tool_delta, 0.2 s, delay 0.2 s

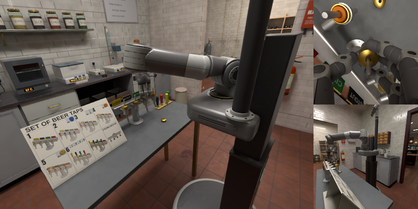R -110 380 986, 0 100 -1, 28 -1 -96, 37, tips 0 -27 175, 30 9 173, 0 34 180, -30 8 173. Base. Camera 1392, -3 42 91, 100 6 0

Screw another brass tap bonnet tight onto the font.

R499501497501500500520t500486500i500526504m500508499r500523504 B500500500
